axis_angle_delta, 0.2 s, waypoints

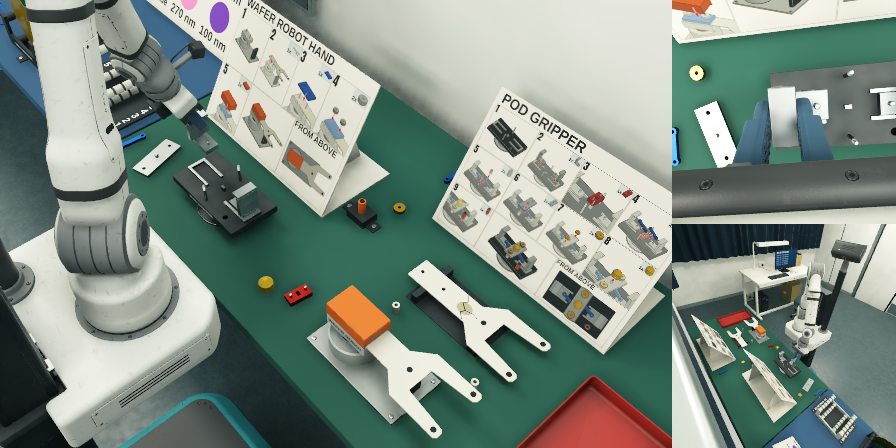R 373 265 186, 41 6 -91, -1 -100 -7, 20. Base. Camera -132 -737 1142, 42 49 -76, 75 -66 0

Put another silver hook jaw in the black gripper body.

position: -0.7 0.0 -5.2; rotation: -0.69 0.71 0.10 6.4; gripper: 0.0
base: -0.1 0.0 0.0
